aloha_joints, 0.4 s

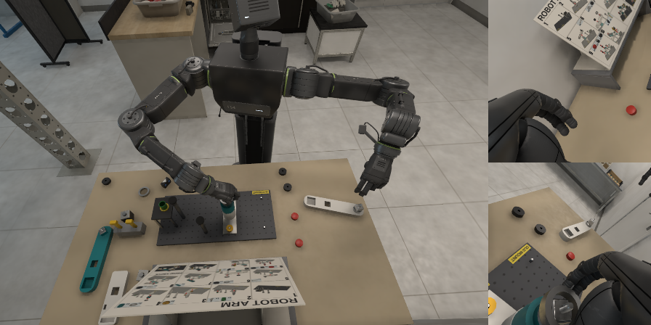R joints 81 31 -88 94 109 -62 -49, 464 -6 161, -1 -1 -100, -26 97 -1, 42, tips 13 11 104, 20 65 105, 6 66 105, -8 36 47, -18 35 43. L joints 118 102 -100 119 92 -71 3, 403 420 292, -1 0 -100, -96 27 1, 40, tips 13 -13 105, 20 -66 105, 5 -66 105, -9 -33 56, -18 -33 50. Torso joints 753. Base. Camera 814 158 899, -57 -15 -81, -21 98 -3
[2.059, 1.784, -1.743, 2.085, 1.605, -1.247, 0.049, 0.50, 0.013, -0.013, 0.105, 0.020, -0.066, 0.105, 0.005, -0.066, 0.105, -0.009, -0.033, 0.056, -0.018, -0.033, 0.050, 1.405, 0.541, -1.538, 1.645, 1.901, -1.076, -0.857, 0.52, 0.013, 0.011, 0.104, 0.020, 0.065, 0.105, 0.006, 0.066, 0.105, -0.008, 0.036, 0.047, -0.018, 0.035, 0.043, 0.753, 0.000, 0.000, 0.000]

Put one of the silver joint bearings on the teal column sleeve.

[2.059, 1.784, -1.743, 2.085, 1.605, -1.247, 0.049, 0.51, 0.013, -0.013, 0.105, 0.020, -0.066, 0.105, 0.005, -0.066, 0.105, -0.009, -0.033, 0.056, -0.017, -0.033, 0.049, 1.401, 0.541, -1.539, 1.644, 1.898, -1.073, -0.859, 0.34, 0.015, 0.033, 0.100, 0.019, 0.054, 0.103, 0.005, 0.055, 0.102, -0.009, 0.036, 0.047, -0.018, 0.034, 0.043, 0.753, 0.000, 0.000, 0.000]
